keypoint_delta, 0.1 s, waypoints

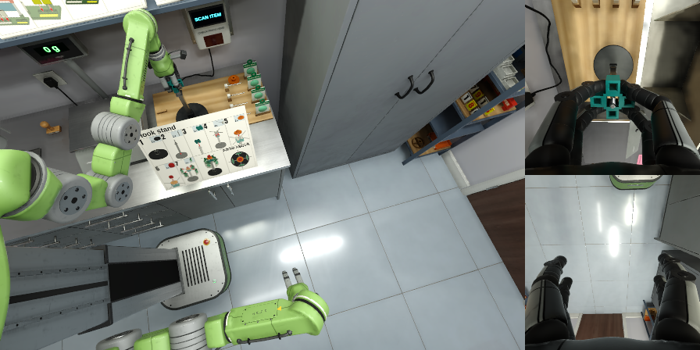R 93 890 -129, 0 100 0, -27 0 96, 126, tips 18 -74 147, 18 74 147, -18 74 147, -18 -74 147. L -357 768 624, 1 100 2, 25 1 -97, 11, tips 19 14 146, 18 -14 146, -18 -13 146, -18 14 146. Base. Camera 1032, -2 95 31, 100 2 0

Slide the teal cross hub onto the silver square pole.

R499499500499500501499500501 L498510500498500511503500489t499474486i500535478m500536477r500463477 B500500500
